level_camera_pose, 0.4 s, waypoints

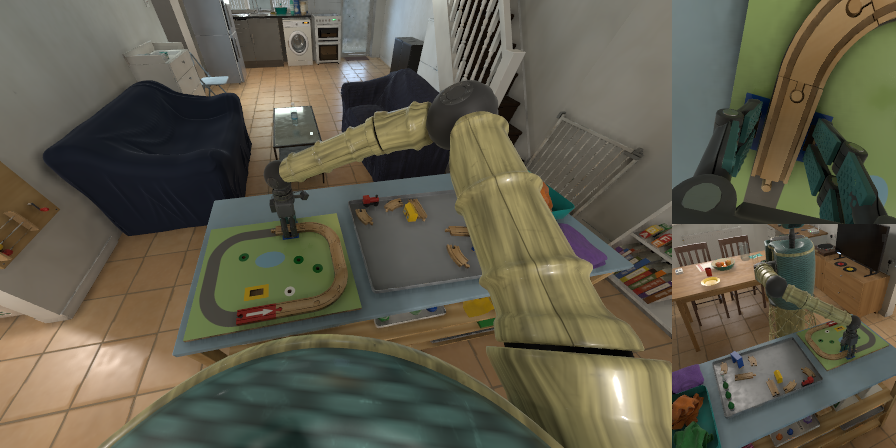R -173 627 565, 0 100 -1, 18 0 -98, 56. Base. Camera 661, 0 74 68, 100 0 0
R457657391500600499518500402056 B500500500

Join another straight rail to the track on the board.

R462646391500600499517500401056
